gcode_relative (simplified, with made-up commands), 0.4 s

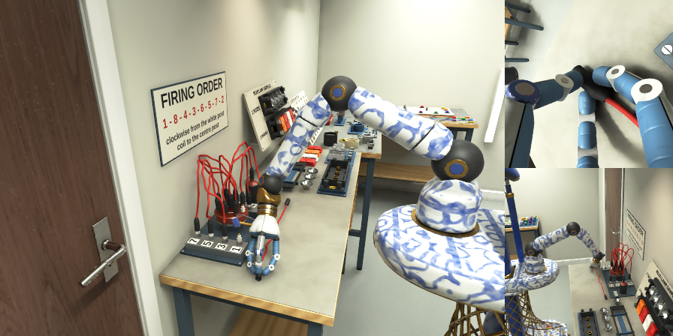R 520 184 18, -7 67 -74, 8 -74 -67, 15, tips 0 -15 147, 16 4 148, -14 5 148. Base. Camera 271 894 623, 32 -87 -37, -94 -34 -3

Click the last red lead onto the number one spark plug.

G91 G1 X0.1 Y0.0 Z3.0 A0.0 B0.0 C0.0 S23.5
M100 (thumb) 0.0 -4.4 0.0
M100 (index) 5.3 5.3 0.1
M100 (middle) -4.4 1.9 -0.1
